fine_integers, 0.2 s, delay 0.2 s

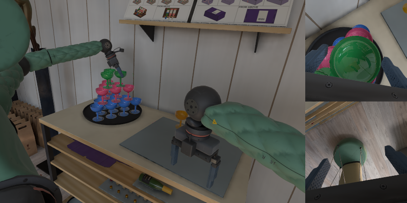R 483 -204 235, 0 0 -100, 0 -100 0, 110. L 876 637 296, 42 -27 -87, -54 -84 0, 108. Base. Camera 81 -407 611, 68 63 -37, 69 -72 6
48273,-20361,23465,31389,-2,-44,11000,87639,63677,29615,27862,-8176,7394,10800,0,0,0

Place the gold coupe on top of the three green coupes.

48260,-20351,23477,31399,0,-45,11000,87720,63231,33080,27885,-8124,7455,10800,2,2,-2
